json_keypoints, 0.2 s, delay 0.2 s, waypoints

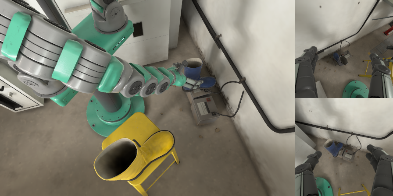R 553 151 832, 25 75 -61, 94 -33 -2, 114, tips 0 -66 146, 12 64 146, -12 65 146. L 358 514 1030, 74 6 -68, 20 -97 13, 126, tips 0 75 145, 12 -74 147, -12 -74 147. Camera 690 -298 1508, -30 33 -89, 83 56 -7
{"right": {"points": [523.6, 60.3, 905.1, 490.0, 172.5, 833.5, 616.2, 128.9, 830.4], "thumb": [0.0, -66.1, 145.8], "index": [11.5, 64.5, 146.5], "middle": [-11.5, 64.6, 146.5]}, "left": {"points": [270.1, 506.6, 1111.3, 373.0, 442.8, 1040.1, 343.7, 584.6, 1020.5], "thumb": [0.0, 75.2, 145.4], "index": [11.5, -74.1, 146.5], "middle": [-11.5, -74.1, 146.5]}}

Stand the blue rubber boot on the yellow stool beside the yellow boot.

{"right": {"points": [514.3, 141.0, 842.2, 482.3, 253.5, 770.3, 607.9, 208.6, 767.9], "thumb": [0.0, -66.4, 144.3], "index": [11.5, 65.2, 146.6], "middle": [-11.5, 65.2, 146.4]}, "left": {"points": [270.0, 507.1, 1111.3, 372.9, 443.3, 1040.1, 343.7, 585.1, 1020.5]}}
